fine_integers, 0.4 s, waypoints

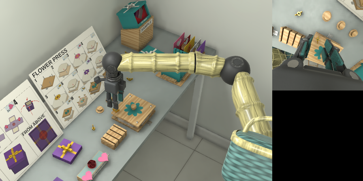R 833 -37 919, 0 -1 -100, 61 -79 0, 40. Base. Camera -182 441 2143, 60 -35 -72, -50 -87 0
83328,-3717,91948,29710,10040,-42,3958,0,0,0

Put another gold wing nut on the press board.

83278,-1998,92065,27697,14724,-35,3961,-1,0,-1
